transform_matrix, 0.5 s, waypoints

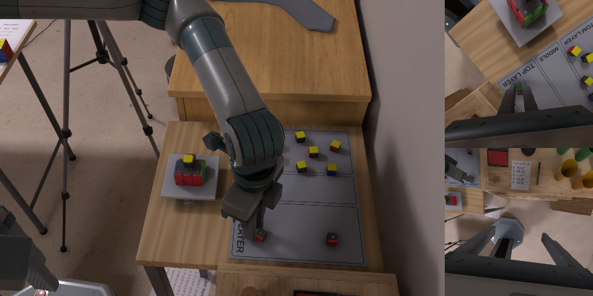R 422 -132 1196, 0 0 -100, 0 -100 0, 128. L 603 198 883, 0 0 -100, 38 93 0, 18. Base. Camera 648 -197 1603, -14 62 -77, 98 17 -5
right matrix: 1.000 -0.001 -0.002 0.422 -0.001 -1.000 -0.001 -0.132 -0.002 0.001 -1.000 1.196; gripper: 0.128
left matrix: -0.925 0.379 -0.001 0.603 0.379 0.925 -0.003 0.198 0.000 -0.003 -1.000 0.883; gripper: 0.018
base: 0.000 0.000 0.000

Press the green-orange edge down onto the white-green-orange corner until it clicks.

right matrix: 1.000 -0.001 -0.001 0.422 -0.001 -1.000 -0.001 -0.132 -0.001 0.001 -1.000 1.196
left matrix: -0.832 0.555 -0.005 0.595 0.555 0.832 -0.003 0.208 0.003 -0.006 -1.000 0.917; gripper: 0.009
